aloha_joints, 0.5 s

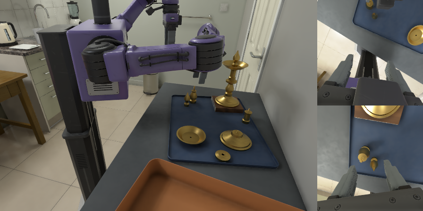R joints 96 12 87 85 -47 -104 -81, 469 51 1005, -6 7 -100, 12 -99 -8, 58. L joints 136 33 83 119 98 107 -131, 315 51 1173, 0 0 -100, 0 -100 0, 72. Torso joints 770. Base. Camera 158 -784 1351, 11 86 -50, 99 -13 1
[2.376, 0.579, 1.448, 2.078, 1.715, 1.871, -2.291, 0.77, 1.675, 0.205, 1.526, 1.489, -0.819, -1.819, -1.414, 0.62, 0.770, 0.000, 0.000, 0.000]

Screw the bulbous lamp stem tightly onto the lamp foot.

[2.371, 0.575, 1.445, 2.079, 1.714, 1.868, -2.287, 0.77, 1.629, 0.077, 1.512, 1.430, -0.917, -1.852, -1.556, 0.62, 0.772, 0.000, 0.000, 0.000]
